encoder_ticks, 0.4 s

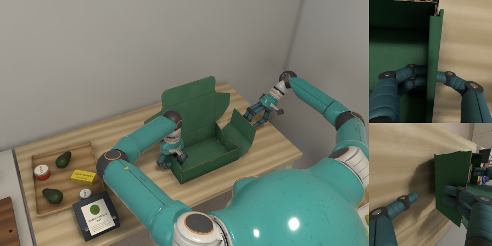R joints 53 65 -27 72 111 -88 -80, 516 -316 88, -2 66 -75, -1 75 66, 47, tips 0 -32 138, 12 32 139, -12 32 139. L joints 92 38 -78 84 85 -81 -24, 510 56 30, 0 -1 -100, -2 100 -1, 4, tips 0 11 129, 12 -10 130, -12 -10 129. Torso joints 460. Base. Camera -254 446 1028, 64 -37 -67, -48 -88 3
2650,2787,1736,2868,3316,1043,1136,47,0,-32,138,12,32,139,-12,32,139,3092,2475,1159,3000,3019,1129,1780,4,0,11,129,12,-10,130,-12,-10,129,460,0,0,2048

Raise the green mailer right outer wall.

2669,2755,1735,2977,3299,1089,1265,60,0,-39,138,12,38,139,-12,38,139,3091,2474,1158,2999,3018,1131,1779,0,0,-6,117,12,4,122,-12,3,121,459,0,0,2048
